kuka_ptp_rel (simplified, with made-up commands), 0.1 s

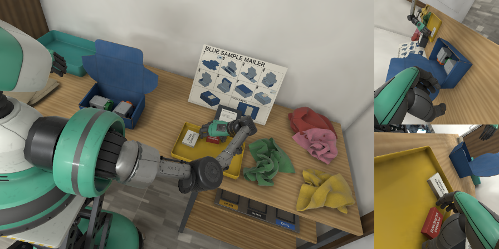R joints 28 57 -9 55 99 -86 -125, 466 -516 19, 34 1 -94, 1 100 1, 84, tips 15 -3 124, 21 97 125, 4 96 125, -13 97 122, -28 96 106. L joints 29 34 -4 112 73 -92 -75, 495 200 190, 47 -5 -88, 9 100 0, 31, tips 15 -24 124, 21 -70 125, 4 -70 125, -13 -70 122, -27 -72 109. Torso joints 255. Base. Camera -229 -397 854, 67 1 -75, 17 -98 14

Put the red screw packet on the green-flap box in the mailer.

R: PTP_REL {A1 0.05, A2 -0.01, A3 -0.01, A4 -0.11, A5 -0.01, A6 -0.03, A7 -0.07}
R: GRIP(74.3)
R: SET_thumb({thumb_x 0.0, thumb_y 1.4, thumb_z 0.0})
R: SET_index({index_x 0.0, index_y -1.6, index_z 0.0})
R: SET_middle({middle_x 0.0, middle_y -1.3, middle_z 0.0})
R: SET_ring({ring_x -0.4, ring_y -1.3, ring_z 0.0})
R: SET_little({little_x 0.1, little_y -1.7, little_z 0.8})
L: GRIP(31.3)
